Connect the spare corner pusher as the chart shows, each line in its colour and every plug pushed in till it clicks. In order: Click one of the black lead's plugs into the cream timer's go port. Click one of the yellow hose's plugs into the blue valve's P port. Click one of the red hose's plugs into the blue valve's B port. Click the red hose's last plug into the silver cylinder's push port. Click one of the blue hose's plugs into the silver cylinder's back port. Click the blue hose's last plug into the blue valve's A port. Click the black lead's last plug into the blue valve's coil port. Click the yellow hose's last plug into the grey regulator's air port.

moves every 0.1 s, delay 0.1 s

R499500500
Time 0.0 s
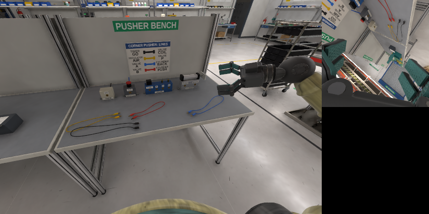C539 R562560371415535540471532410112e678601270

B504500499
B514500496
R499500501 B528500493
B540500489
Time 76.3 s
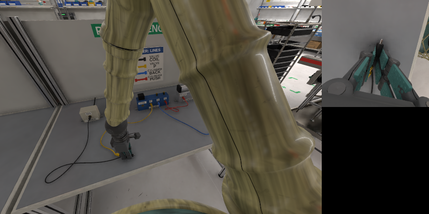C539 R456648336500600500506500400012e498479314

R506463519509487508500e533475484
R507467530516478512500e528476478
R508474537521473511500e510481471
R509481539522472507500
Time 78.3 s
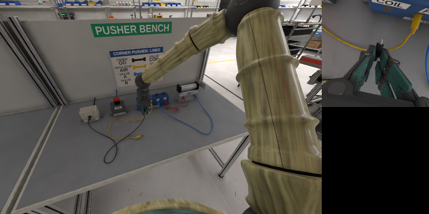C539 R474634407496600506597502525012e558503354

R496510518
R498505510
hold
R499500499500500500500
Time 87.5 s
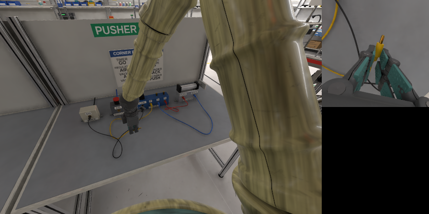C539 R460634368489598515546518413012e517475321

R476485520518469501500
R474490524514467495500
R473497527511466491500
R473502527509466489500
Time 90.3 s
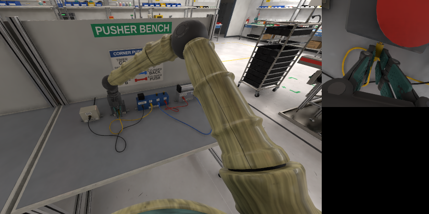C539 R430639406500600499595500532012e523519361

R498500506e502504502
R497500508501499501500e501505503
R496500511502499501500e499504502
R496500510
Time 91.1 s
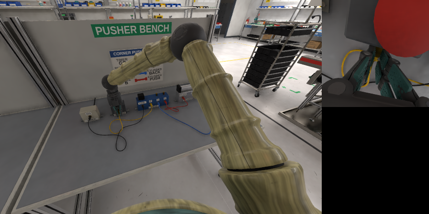C539 R429639408501600500595499532012e522521363

hold
hold
R495499512
R495499513504500502500
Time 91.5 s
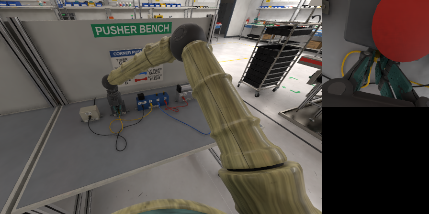C539 R429639409501600500595499532012e522522362

R495499513
hold
hold
R497499508502499502500
R499499503500499501500
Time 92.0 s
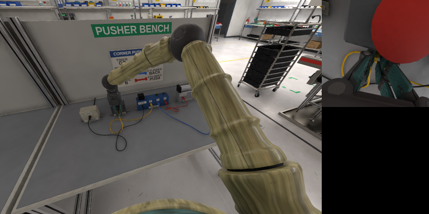C539 R429639409501600500595499532012e521522363

R500499500
R500500498
hold
hold
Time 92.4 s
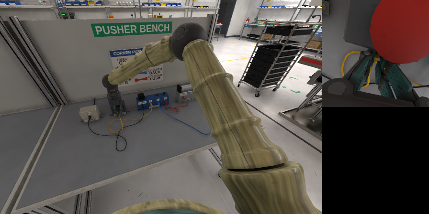C539 R429639408500600500595500533012e523521362

R500499500500500500500
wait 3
R500500499500500500519
hold
hold
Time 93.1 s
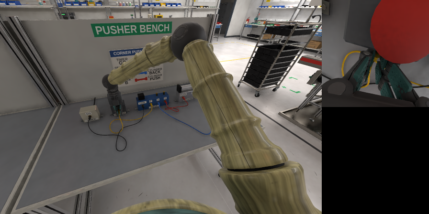C539 R429639408500600499595500533017e522521362

hold
hold
hold
R502485497
R505470492501500501500
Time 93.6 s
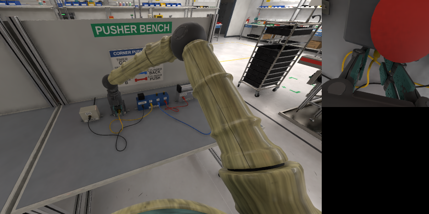C539 R429639408500600500595500533031e522521362

R510459486504500503500e523466486
R516457482508500506540e532457480
R524459479513500509540e539446470
R529464474516500512540e544444464
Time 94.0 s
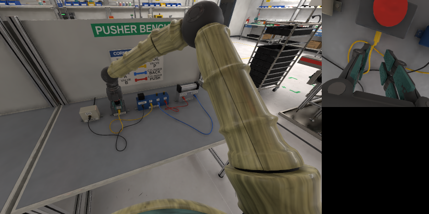C539 R434623403495600506595502533031e532506355

R531470471516500512540e540448461
R531477471513500510540e529453457
R528484475508500506540
R523489479504500502500
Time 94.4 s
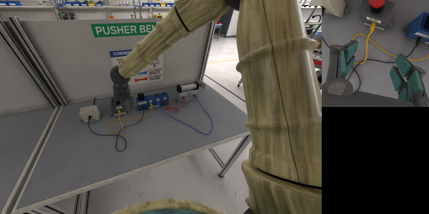C539 R447610391478593529593511534089e547483337

R518493485502500500500
R513497490
R506499495
hold
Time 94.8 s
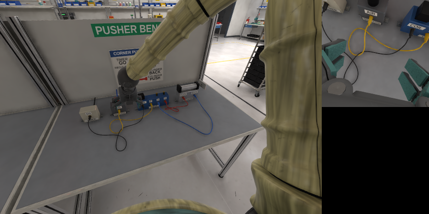C539 R455606384476591534593512535112e552474327

hold
hold
R500499500
hold
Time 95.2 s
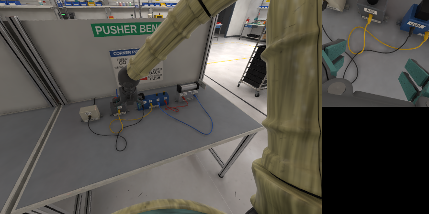C539 R456606383477591533593511534112e552474327

R500499500
hold
hold
hold
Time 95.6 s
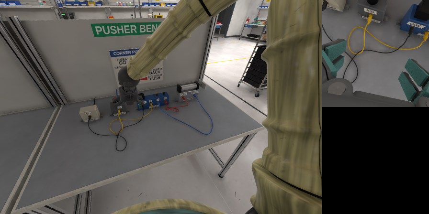C539 R456606383477591533593511534112e552474327

hold
hold
hold
hold
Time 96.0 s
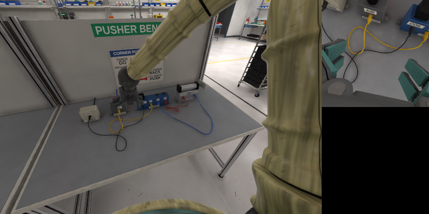C539 R456606383477591533593511534112e552474327

done
